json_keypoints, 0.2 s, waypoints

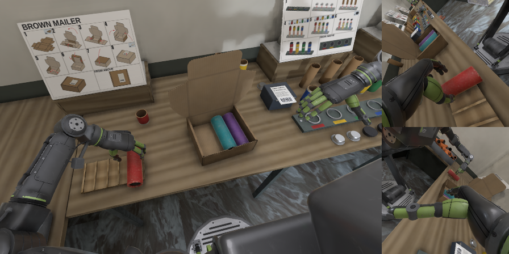R 373 -322 205, -3 20 -98, -9 98 20, 96, tips 106 -16 70, 22 113 121, 4 117 123, -13 115 119, -30 108 100. L 423 343 95, 0 0 -100, 1 100 0, 66, tips 15 -6 124, 24 -87 126, 6 -87 125, -10 -40 66, -21 -39 60. Base. Camera 82 173 686, 58 -10 -81, -21 -98 -3
{"right": {"points": [376.2, -345.0, 322.9, 378.1, -378.2, 193.9, 367.2, -265.0, 216.8], "thumb": [106.4, -16.3, 70.3], "index": [21.8, 112.8, 121.3], "middle": [3.9, 116.9, 123.2], "ring": [-13.3, 115.3, 119.1], "little": [-29.8, 107.6, 100.2]}, "left": {"points": [423.4, 342.9, 214.9, 423.5, 386.1, 95.1, 423.0, 300.3, 94.8], "thumb": [14.6, -6.3, 124.4], "index": [24.0, -87.0, 125.5], "middle": [6.2, -87.3, 125.4], "ring": [-10.0, -40.4, 66.2], "little": [-20.9, -38.8, 59.6]}, "base": [0.0, 0.0, 0.000]}

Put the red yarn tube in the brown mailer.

{"right": {"points": [376.3, -345.0, 322.8, 378.2, -378.2, 193.8, 367.3, -265.0, 216.6], "thumb": [106.1, -15.9, 70.2], "index": [21.8, 114.1, 120.5], "middle": [3.9, 116.5, 123.5], "little": [-30.0, 109.1, 98.9]}, "left": {"points": [423.3, 343.4, 186.9, 422.8, 387.9, 67.0, 423.1, 299.5, 66.8], "thumb": [15.4, -5.4, 124.4], "index": [23.9, -88.6, 125.5], "middle": [6.2, -89.1, 125.4], "ring": [-10.1, -40.4, 66.4], "little": [-20.5, -38.8, 59.6]}, "base": [0.0, -0.1, 0.000]}
